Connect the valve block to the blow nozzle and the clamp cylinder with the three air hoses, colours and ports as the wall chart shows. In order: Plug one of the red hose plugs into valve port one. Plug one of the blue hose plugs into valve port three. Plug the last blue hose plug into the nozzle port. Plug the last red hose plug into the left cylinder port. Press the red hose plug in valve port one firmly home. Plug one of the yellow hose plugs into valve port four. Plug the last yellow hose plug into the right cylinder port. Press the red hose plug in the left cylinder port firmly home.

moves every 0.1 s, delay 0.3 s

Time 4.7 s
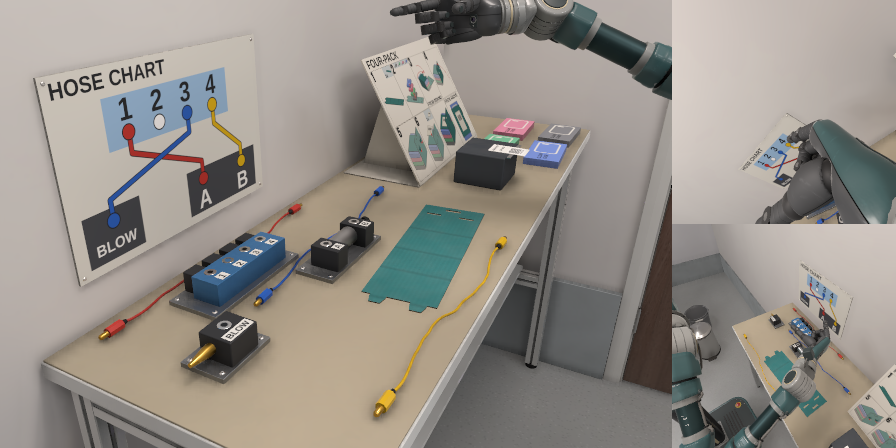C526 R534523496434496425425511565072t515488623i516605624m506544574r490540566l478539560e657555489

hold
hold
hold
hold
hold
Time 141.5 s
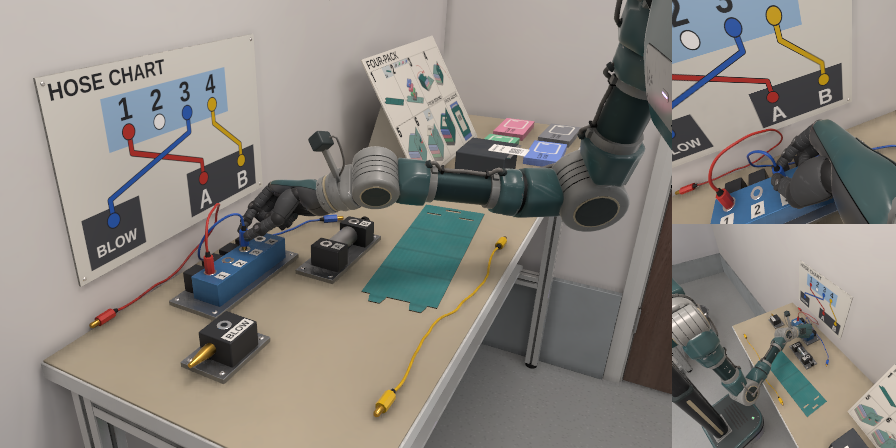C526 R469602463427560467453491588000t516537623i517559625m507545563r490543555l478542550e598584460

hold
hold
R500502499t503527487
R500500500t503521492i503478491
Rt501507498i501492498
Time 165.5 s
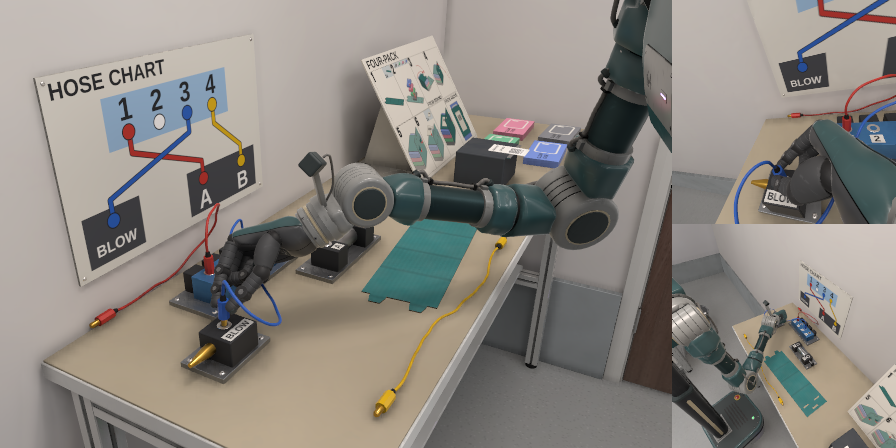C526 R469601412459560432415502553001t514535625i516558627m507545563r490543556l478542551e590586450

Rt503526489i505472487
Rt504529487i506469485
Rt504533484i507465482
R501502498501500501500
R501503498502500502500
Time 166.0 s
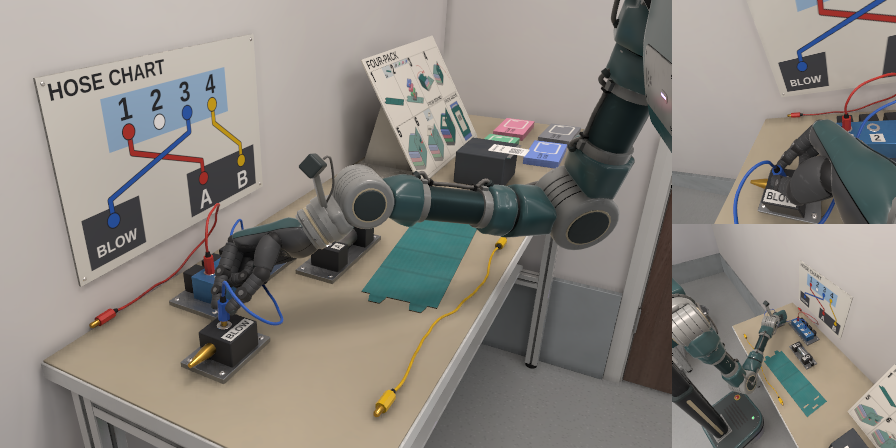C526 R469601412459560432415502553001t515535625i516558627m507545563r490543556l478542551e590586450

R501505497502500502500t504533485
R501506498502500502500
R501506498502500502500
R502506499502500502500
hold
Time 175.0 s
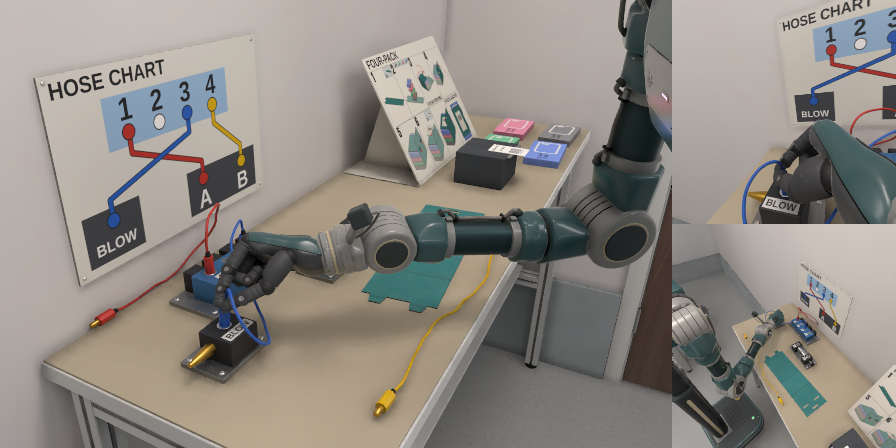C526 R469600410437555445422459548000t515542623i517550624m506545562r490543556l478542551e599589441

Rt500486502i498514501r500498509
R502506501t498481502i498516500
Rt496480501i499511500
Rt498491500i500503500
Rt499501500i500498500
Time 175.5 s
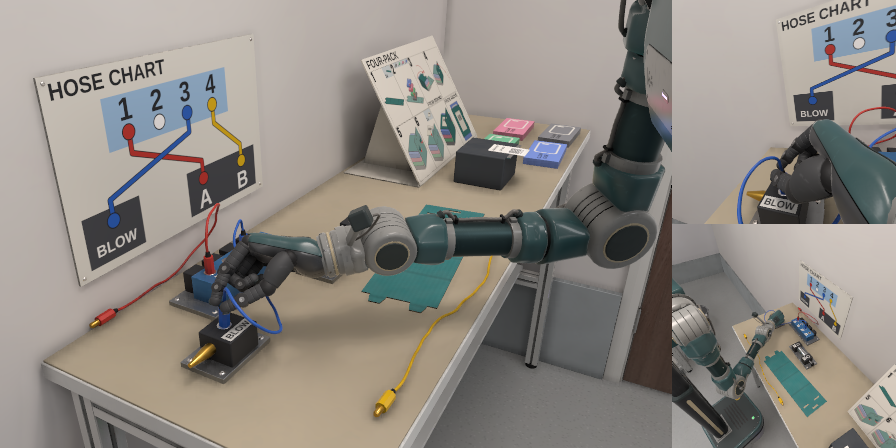C526 R469601411437555445423459549000t519537624i516560626m506543574r490540565l479539559e600589441

Rt500505500
R501498500499500499500
R502496501498500496500
R505493508495500492500
R508492515491500487500t500498500i500502500
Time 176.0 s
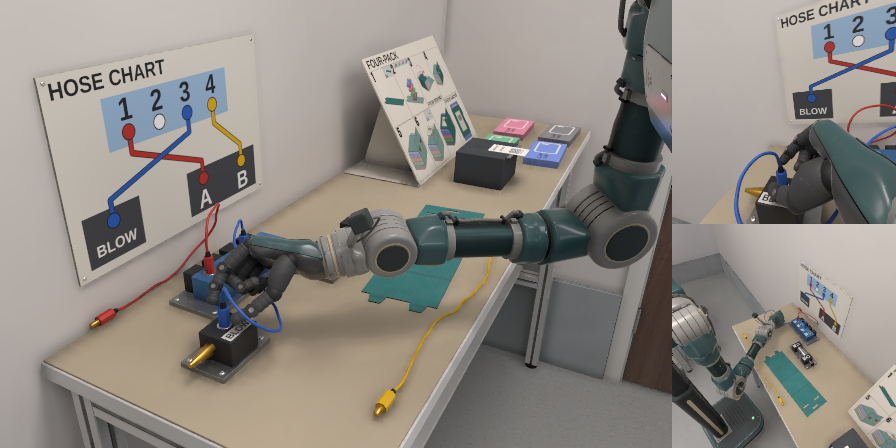C526 R470602411437555445423460549013t515526625i515566625m506543574r490540566l479539560e600589441

R513489524490500485500
R516488527490500485500i500502500e502486544
R513491519493500490500
R506496507
hold
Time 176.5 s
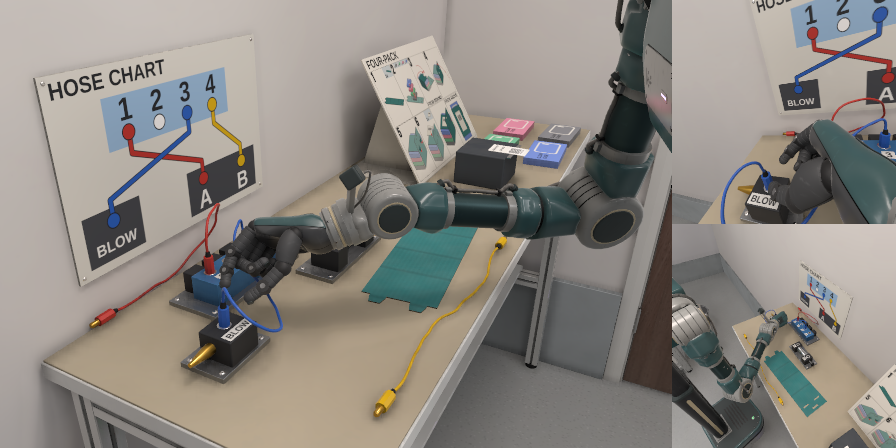C526 R474598419448559438417482552014t515526625i515567625m506543574r490540566l479539560e600587452

hold
hold
hold
hold
R501501500
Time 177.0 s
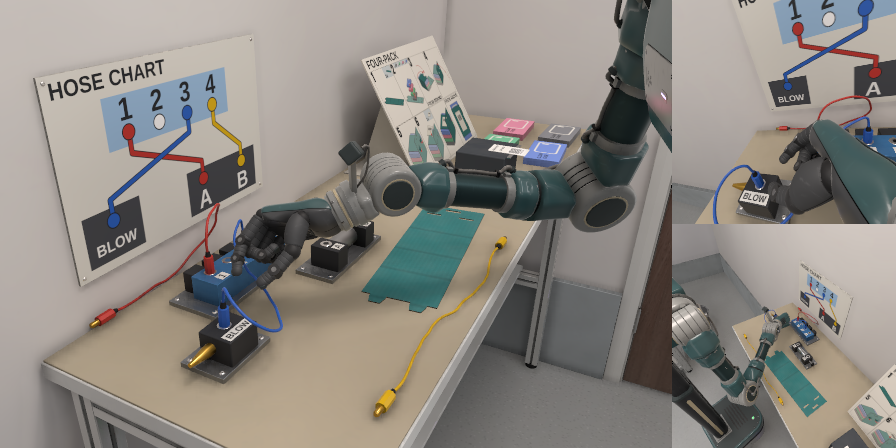C526 R476597422452560436416489553015t515526625i515568625m506543574r490540566l479539560e600584460

hold
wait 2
R513491494501500499500
R524480492502499498500
R527469503504498496500
R521464519507497493500
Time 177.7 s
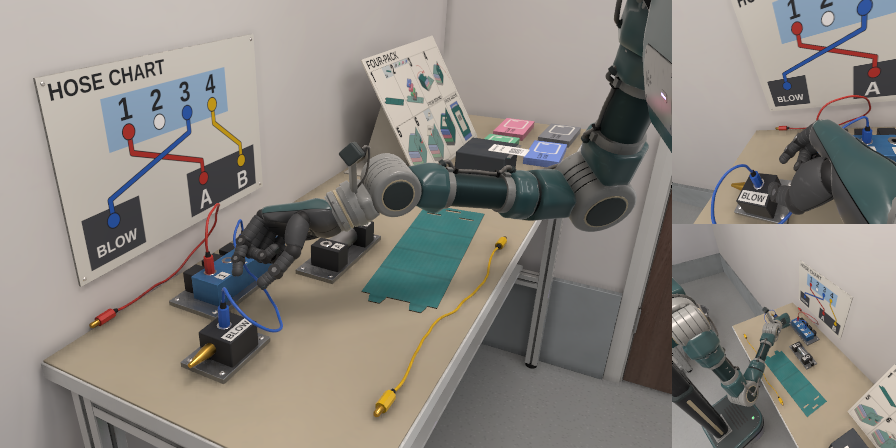C526 R477597423452560436416489553015t515526625i515568625m506543574r490540566l479539560e600584460

R507466534509496491500
R493473541511495489500
R483480543512495489500
R477485542511494490500
R471491541511494491500
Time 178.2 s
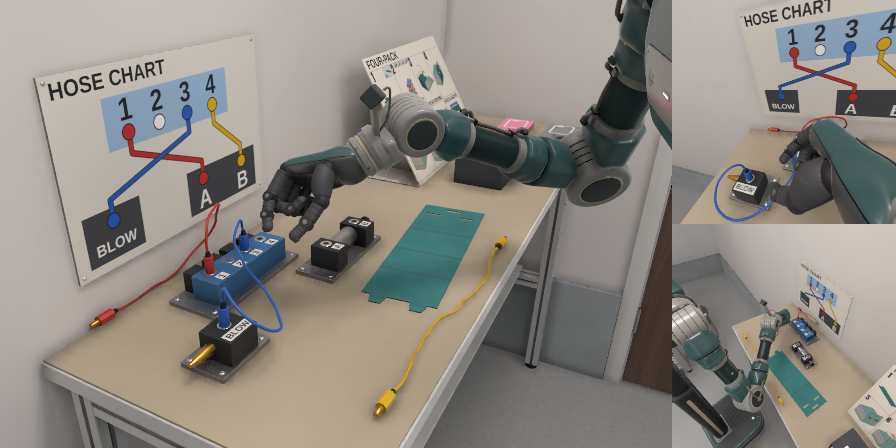C526 R486582431462571441413493548015t515526625i515568625m506543574r490540566l479539560e603579471

R467495540510495492500
R465501533508497494500
R466505525505498496500
R471508517
R478508511
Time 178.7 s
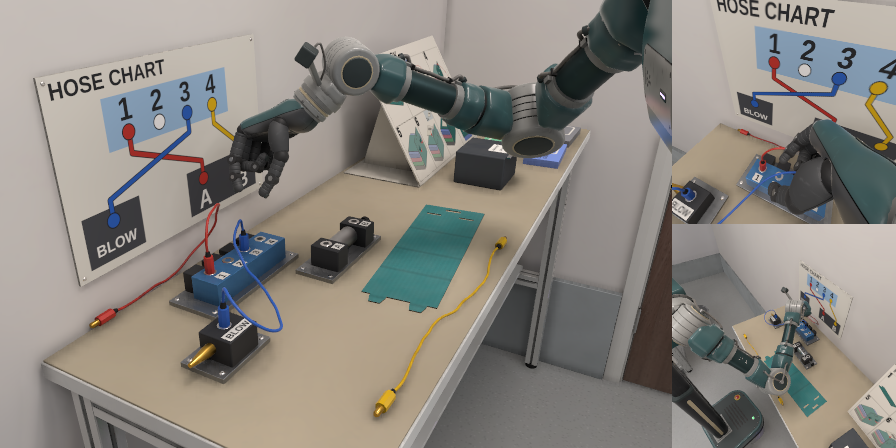C526 R472578454480586454408499539015t515526625i515568625m506543574r490540566l479539560e583564486

R488505504
hold
hold
hold
hold
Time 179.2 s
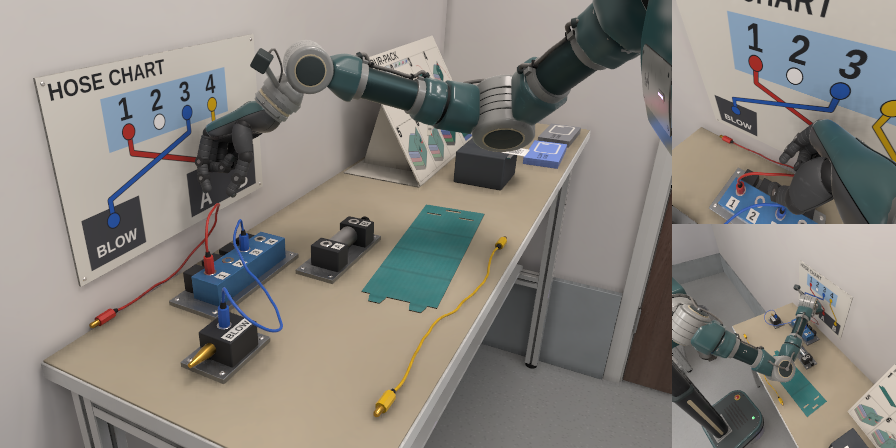C526 R460581461483588456407501537015t515526625i515568625m506543574r490540566l479539560e571561484

hold
hold
hold
R500499498
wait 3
R499508493t500503500i500498500
R498517488t501510498i501492498m500500498r500500499l500500499
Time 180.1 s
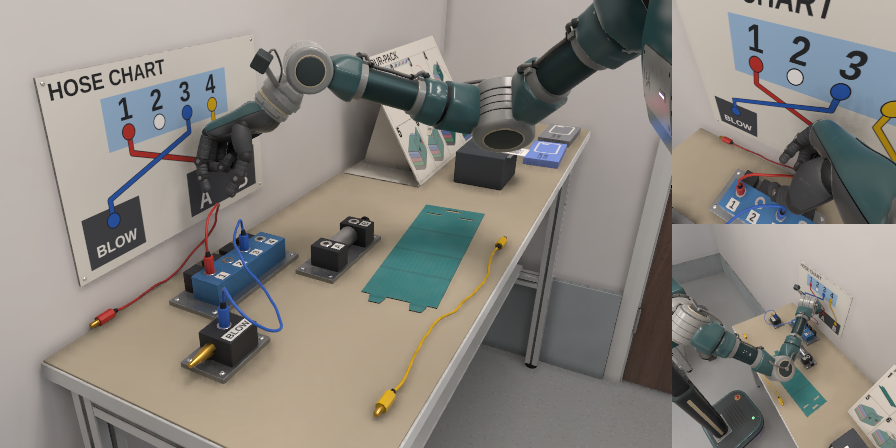C526 R460581461482588456407500538015t515526625i515568625m506543574r490540566l479539560e571561484

R497522485t500503499i500498499m500500499r500499500
R496520488t501509498i501492498m500500498r500500499l500500498
R498513492t499496501i499503501m500500501r500500501l500500501
Rl500500501
R501499498
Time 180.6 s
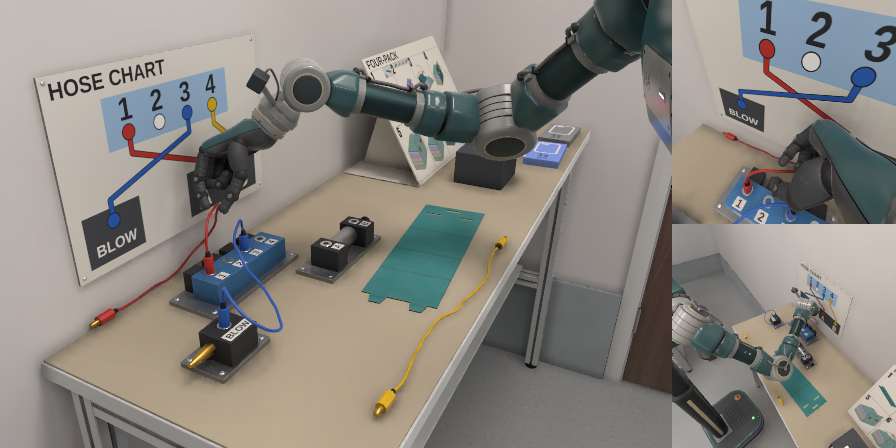C526 R458588456483588456407500537007t516532623i516563624m506543573r490540566l479539559e570563481

Rt500502500i500500501
Rt500505500i500496500
hold
Rt500504500i500494500
Rt500504500
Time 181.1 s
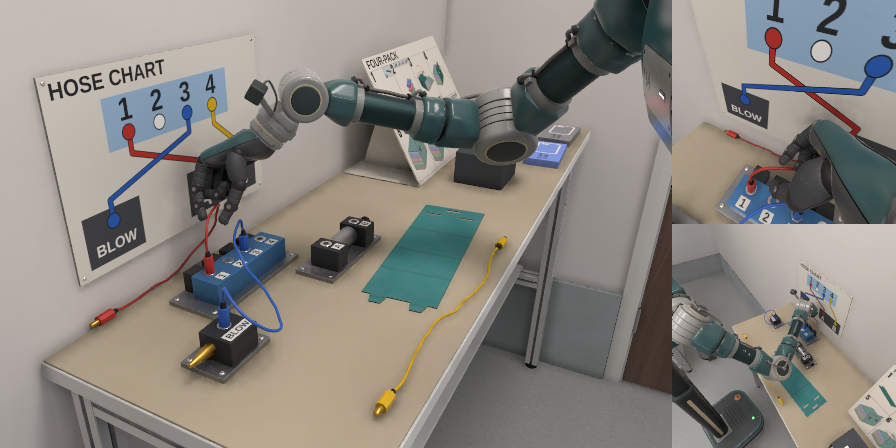C526 R458590455482588456407500538009t515530624i515565626m506543574r490540566l479539560e570565480

Rt500504500i501495500
Rt500504500i501494500
Rt500504500i501495500
Rt500504500i501495500
Rt500504500i501496500
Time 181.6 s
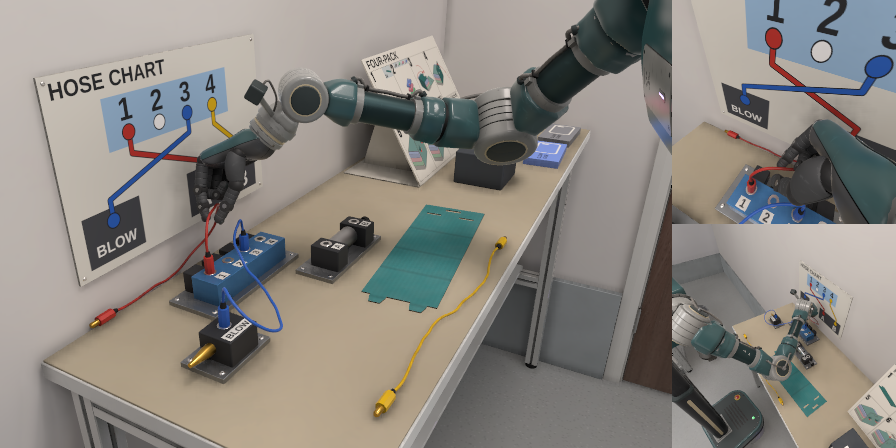C526 R458590455482588456407500538000t515537624i516557626m506543574r490540566l479539560e570565480

Rt500502499i500496499
Rt501510497i502489496m500500498r500500498l500501498
Rt502518493i503482492m500500497r500500497l501500497
Rt502525491i504478490m500500497
Rt502525490m500500497r500500497l501501497
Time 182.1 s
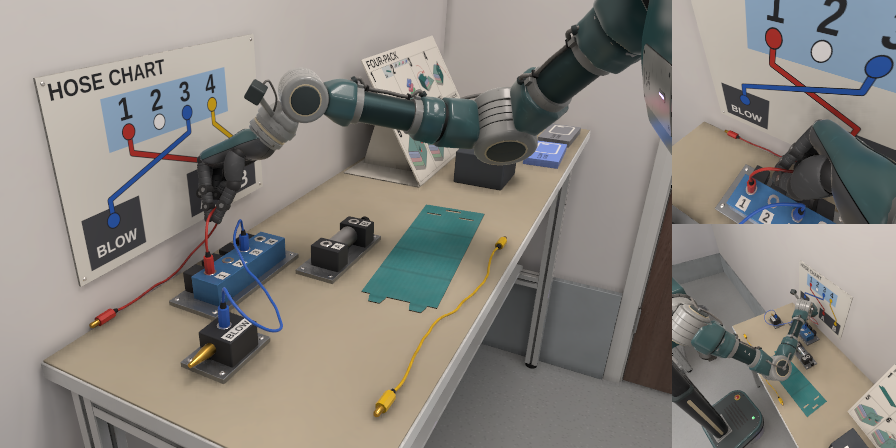C526 R458590455482588456407500538000t515540624i517551625m506543574r490540566l479539560e570565480

Rm500500497r500500497l501500497
Rm500500497
Rm500500497r500500497l500500498
R501498499m500500497l500500498
R501491500m500500497r500501497l500500498
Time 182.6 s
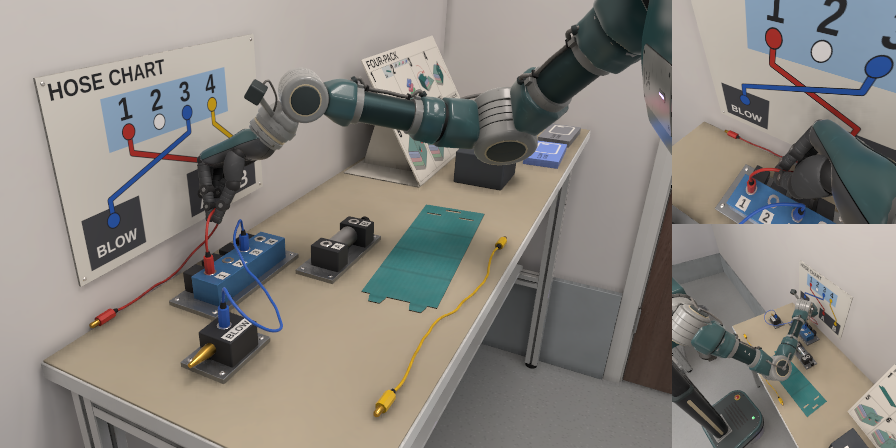C526 R458590455482588456407500538000t514541625i517550625m506543569r490540561l479540555e570565480

R502482502m500500497l500501498
R502472503r500501498
R502467504m500501498
R501472504r499501499l500501499
Rm500501499
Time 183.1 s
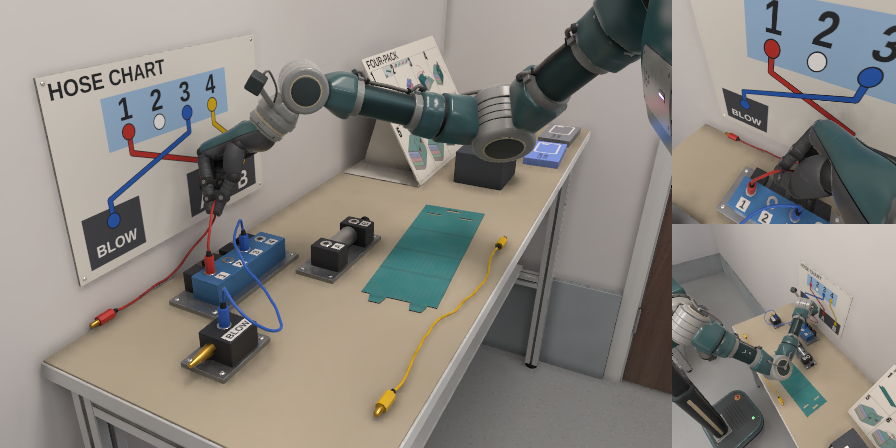C526 R458586456483588456407501537000t513541625i517550625m506544565r490541558l479540552e570564481

R501484505r499501499l500501499
Rr500501499
hold
Rr500501499
R499495503
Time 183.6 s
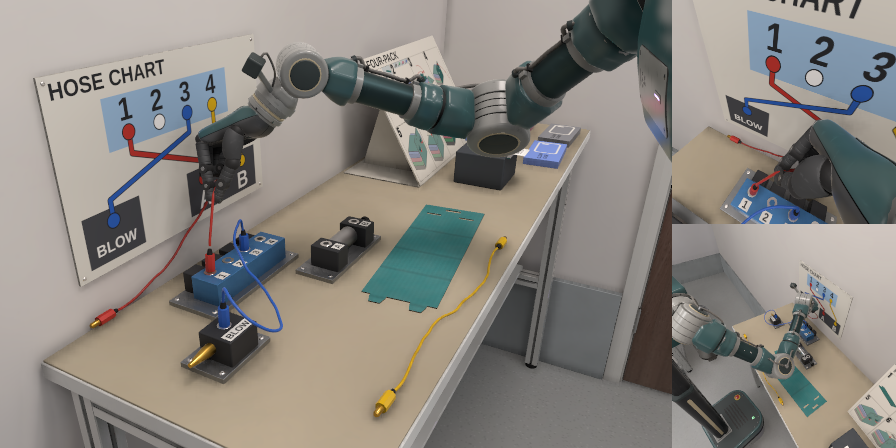C526 R459582455484589457407502537000t512541625i517550625m506545563r490542556l478542551e569562482

R498512499
R498521498t505521492i504481491m500500501r500500501l500500501
R500522498t504509496i501493496m500499505r500499504
R499516497t503496499i499507500m500501507r500498508l501498505
R499508497t503490500i498512500m500499509r500499505l501497507
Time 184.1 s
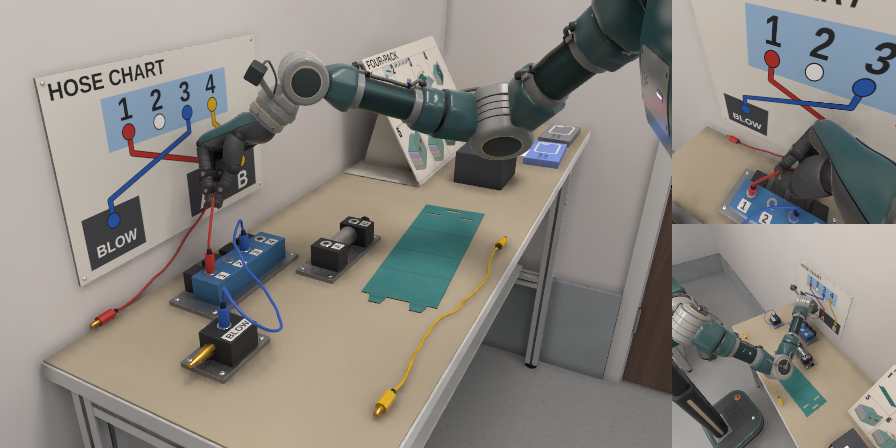C526 R458585456482588456407500538000t512541624i517549625m506545563r490543556l478542551e570563481

R500503498503499503500m500499507
R501501498507498508500i499507501m500500502r500500502l500499504
R500501498510498512500m500500502
R500501498510498513500r500500502
R499502498510498513500r500500502
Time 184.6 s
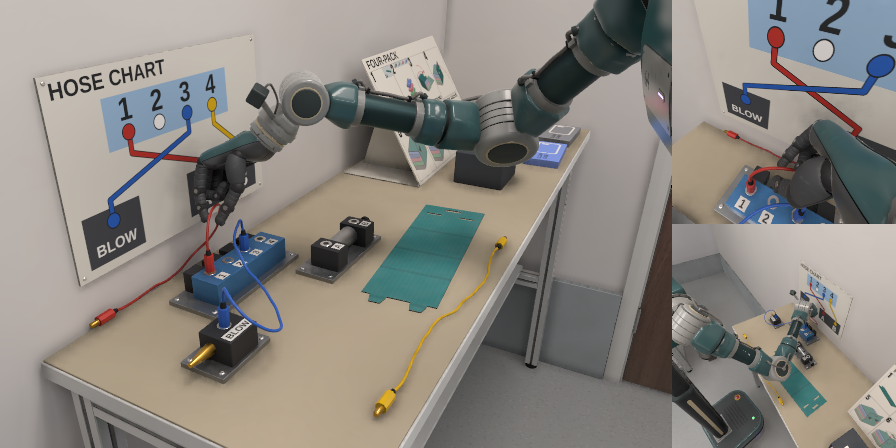C526 R458591455480589458407496537003t515533624i516560625m507543573r490541562l479539558e571565479

R498501498510498513500
R498501498510499513500e512507496
R499501498510499514500r500499501
R499502498509499514500
R498501498509499514500
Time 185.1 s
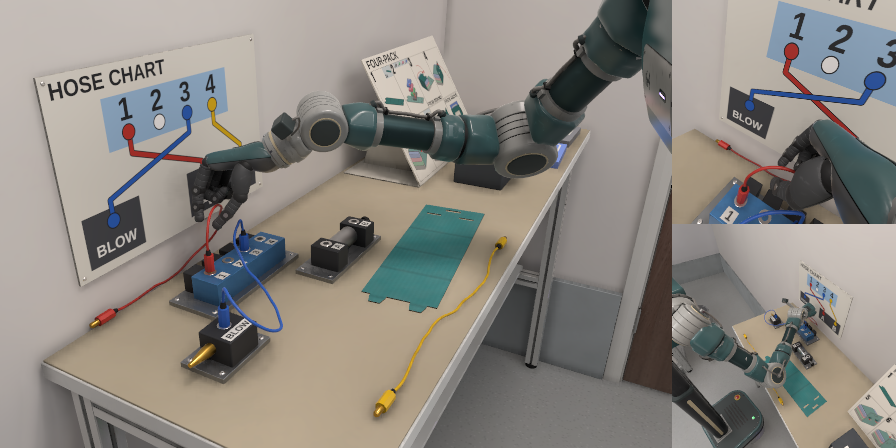C526 R456592455461588473410469530006t515532624i515562626m507544575r490541565l478539559e577570478

R497500499509500514500
R497499500509500514500
R496499500509501514500
R495498500509501515500
R495497500509501515500
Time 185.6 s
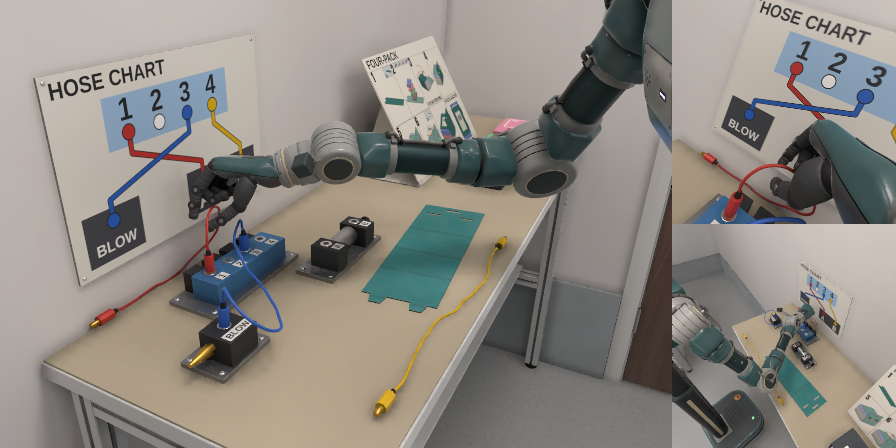C526 R454592456440578486421443522006t515532624i515562626m507544575r490540566l478539559e583575472

R496496500508501515500
R496496500508502515500
R495495500507502515500
R496494500506502513500
R498490501505502512500
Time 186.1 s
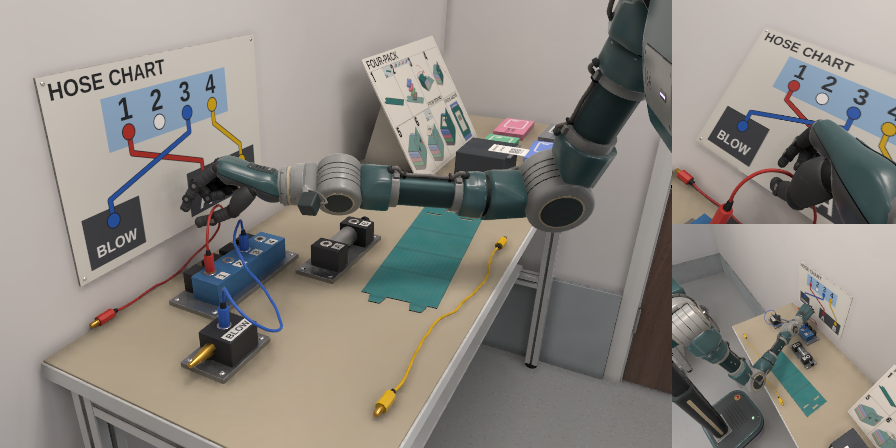C526 R450590457420561497440421513006t515532624i515562626m507544575r490540566l478539559e586583458

R499487501504503511500
R499486501504503511500
R500485500504502511500
R501482501504501512500
R502481502503501512500
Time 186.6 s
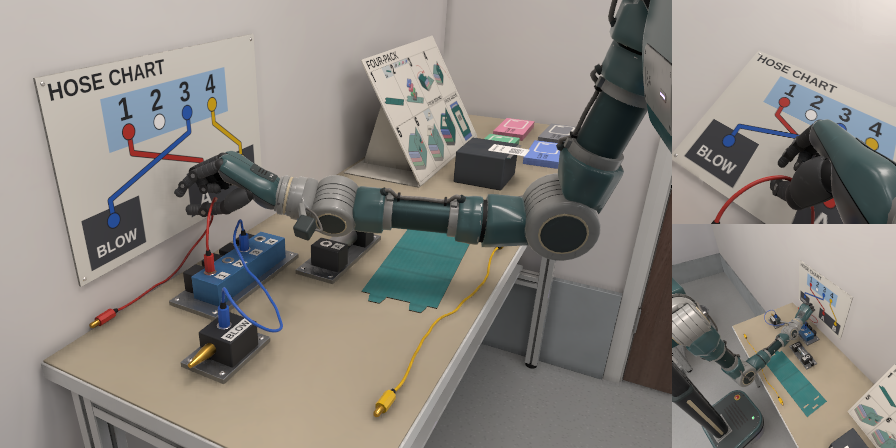C526 R448585458409541506459409508006t515532624i515562626m507544575r490540566l478539559e583587443

R502480501503501513500t500501500
R502484500502501510500
R502491499501501505500
hold
hold
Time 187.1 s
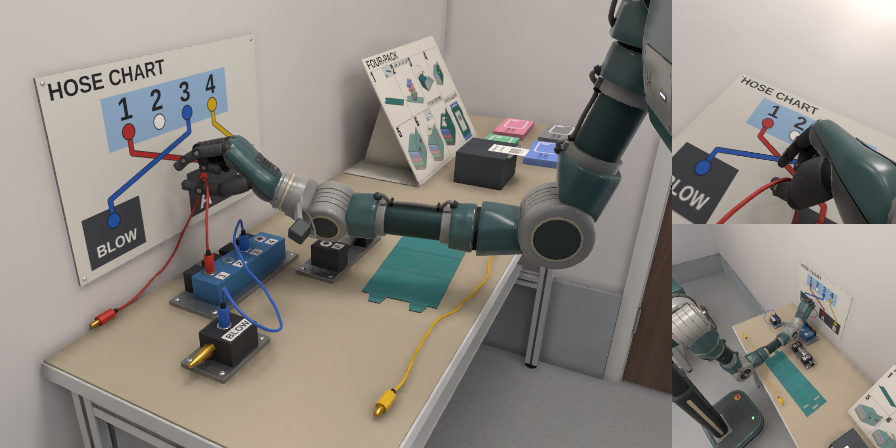C526 R448575460403520510480402503006t515532624i515562626m507544575r490540566l478539559e579587436

hold
R501492501501500503500
R502484503501501506500
R503479504501501507500
R503479504502501507500
R503479505502502508500
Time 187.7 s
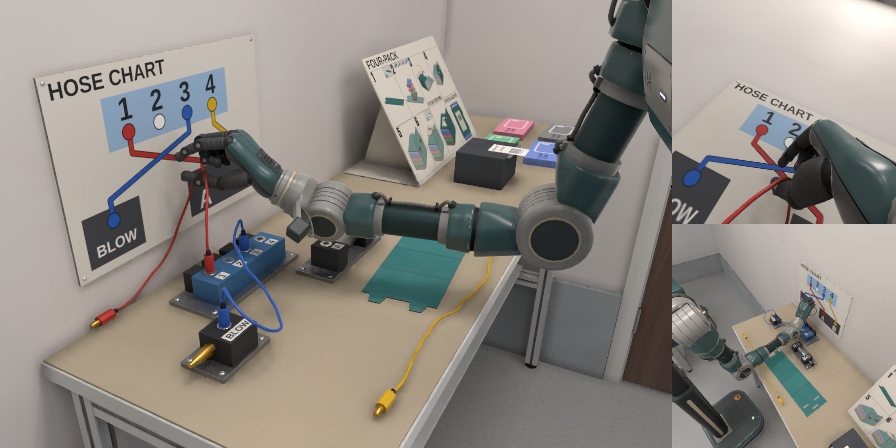C526 R449571461402515511485401502005t515532624i515562626m507544575r490540566l478539559e578587435

R503479505501502507500t500501500
R504478505501501506500
R505478506501500505500
R506478506501500505500
R506478505501500505500
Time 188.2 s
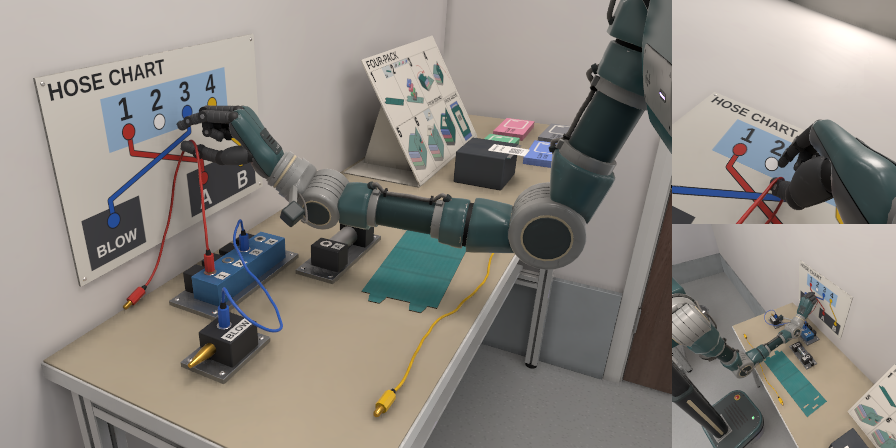C526 R450561463401502514498400501006t515531625i515562626m507544575r490540566l478539559e576586434

R506478505501500505500t500503499
R506478505501500505500
R504484503t499506499
Rt498507499
Rt498507499
